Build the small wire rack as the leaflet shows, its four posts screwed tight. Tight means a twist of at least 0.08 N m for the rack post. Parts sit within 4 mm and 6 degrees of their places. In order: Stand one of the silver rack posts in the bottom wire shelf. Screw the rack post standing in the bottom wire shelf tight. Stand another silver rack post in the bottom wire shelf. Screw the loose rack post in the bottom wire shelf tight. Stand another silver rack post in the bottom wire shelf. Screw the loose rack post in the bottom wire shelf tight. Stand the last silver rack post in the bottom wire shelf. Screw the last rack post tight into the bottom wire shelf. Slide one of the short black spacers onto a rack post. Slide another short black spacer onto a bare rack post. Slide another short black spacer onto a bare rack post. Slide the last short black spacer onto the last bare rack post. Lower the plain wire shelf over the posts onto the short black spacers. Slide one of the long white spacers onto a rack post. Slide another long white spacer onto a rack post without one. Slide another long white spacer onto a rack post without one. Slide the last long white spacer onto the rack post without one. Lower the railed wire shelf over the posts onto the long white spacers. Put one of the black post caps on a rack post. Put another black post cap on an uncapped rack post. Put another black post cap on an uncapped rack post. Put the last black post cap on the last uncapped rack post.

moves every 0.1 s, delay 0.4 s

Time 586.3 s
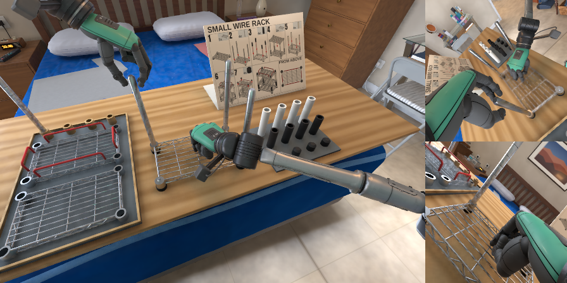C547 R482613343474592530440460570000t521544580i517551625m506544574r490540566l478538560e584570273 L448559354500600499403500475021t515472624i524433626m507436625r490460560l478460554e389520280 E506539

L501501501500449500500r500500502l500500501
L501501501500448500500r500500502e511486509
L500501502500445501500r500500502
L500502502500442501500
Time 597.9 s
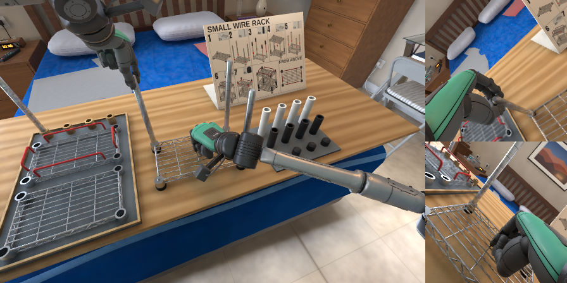C547 R482613344474592530441460570000t521544580i517550625m506544574r490540566l478538560e584570273 L448559353500600501522500403005t517463624i525438626m506448624r490457556l478458551e388507273 E506539

L500501502499495500500t499504501i499498499m500489501r500501504l500502504
L500501502499496500500t499505501i498499498m501488501l501503504
Lt499503501i499501500r500501506l501501505
Lm500499501
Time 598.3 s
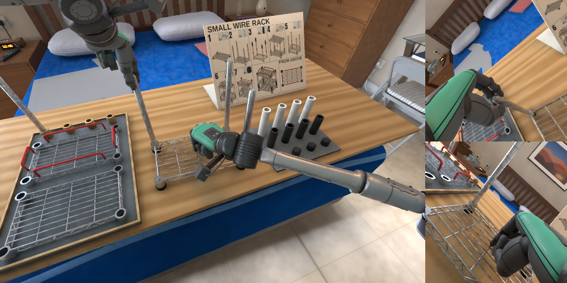C547 R482613344474592530441460570000t521544580i517550625m506544574r490540566l478538560e584570273 L448559353500600501530501405009t517465623i526436626m506446624r490457556l478458551e389506274 E506539

Lm500502501r500501505l500500503
Li500502500r500500502
Lr500500502l500500502
L500501503
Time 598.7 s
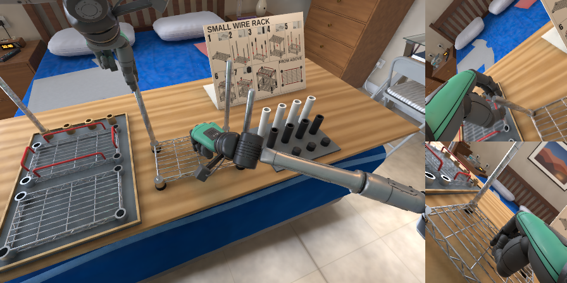C547 R482613343474592530441460570000t521544580i517551625m506544574r490540566l478538560e584570273 L448559353500600501535500406021t516470624i524434625m507433625r490459561l478461555e390505275 E506539

L500501505l501500501
L500501506t499496500m500504500
L500502505500501500500t499494500m500506500
Lm500506500
